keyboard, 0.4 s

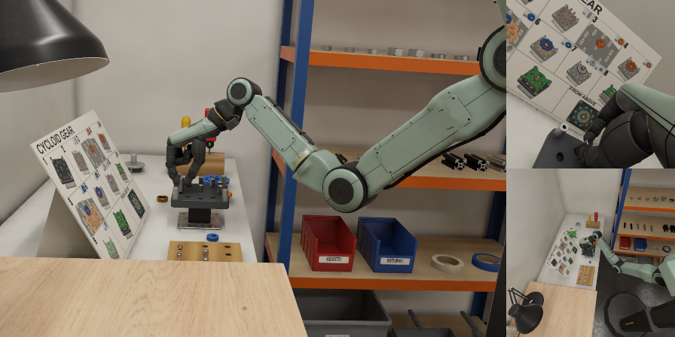R -152 367 1229, -8 100 2, -99 -8 6, 0, tips 19 44 148, 22 70 150, 8 54 76, -14 51 67. Base. Camera 487, 2 26 97, 100 -7 0

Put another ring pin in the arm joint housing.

> f16
